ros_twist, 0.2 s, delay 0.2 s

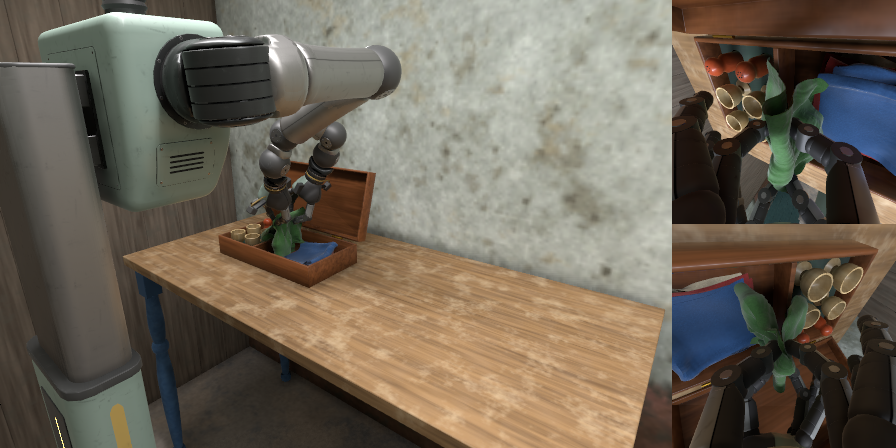R 473 172 144, 35 47 -81, -18 88 44, 0, tips 0 -10 146, 23 80 145, 0 7 148, -23 78 145. L 555 183 123, -15 47 -87, -8 -88 -47, 0, tips 0 10 143, 23 -78 145, 0 -8 144, -23 -77 145. Base. Camera -284 -737 520, 71 63 -32, 66 -75 -2

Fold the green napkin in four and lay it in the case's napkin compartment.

right_twist: {linear: {x: 0.000, y: -0.025, z: -0.010}, angular: {x: -0.03, y: 0.02, z: 0.00}}
right_gripper: {position: 0.000}
right_thumb: {thumb_x: 0.000, thumb_y: 0.000, thumb_z: 0.000}
right_index: {index_x: 0.000, index_y: 0.000, index_z: 0.000}
right_middle: {middle_x: 0.000, middle_y: 0.000, middle_z: 0.000}
right_ring: {ring_x: 0.000, ring_y: 0.000, ring_z: 0.000}
left_twist: {linear: {x: -0.001, y: -0.032, z: -0.008}, angular: {x: -0.02, y: 0.01, z: 0.00}}
left_gripper: {position: 0.000}
left_thumb: {thumb_x: 0.000, thumb_y: 0.000, thumb_z: 0.000}
left_index: {index_x: 0.000, index_y: 0.000, index_z: 0.000}
left_middle: {middle_x: 0.000, middle_y: 0.000, middle_z: 0.000}
left_ring: {ring_x: 0.000, ring_y: 0.000, ring_z: 0.000}
cmd_vel: {linear: {x: 0.000, y: 0.000}, angular: {z: 0.00}}
